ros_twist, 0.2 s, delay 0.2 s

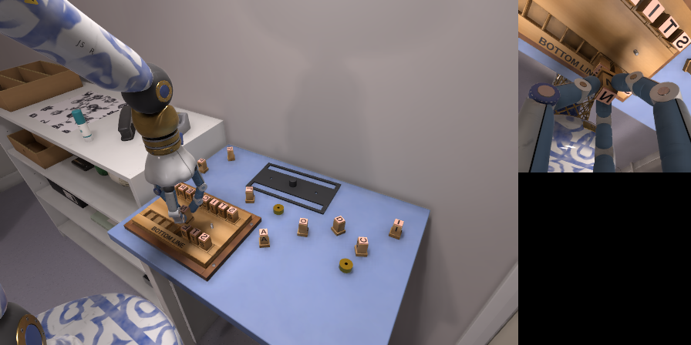R 381 128 105, 0 -1 -100, 15 -99 1, 15, tips 0 -14 146, 15 8 146, -14 7 146. Base. Camera 131 -263 510, 64 49 -60, 57 -82 -6

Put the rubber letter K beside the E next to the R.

twist: {linear: {x: -0.005, y: 0.024, z: -0.055}, angular: {x: 0.00, y: 0.00, z: -0.08}}
gripper: {position: 0.001}
thumb: {thumb_x: 0.000, thumb_y: 0.000, thumb_z: 0.000}
index: {index_x: 0.000, index_y: 0.000, index_z: 0.000}
middle: {middle_x: 0.000, middle_y: 0.000, middle_z: 0.000}
cmd_vel: {linear: {x: 0.000, y: 0.000}, angular: {z: 0.00}}
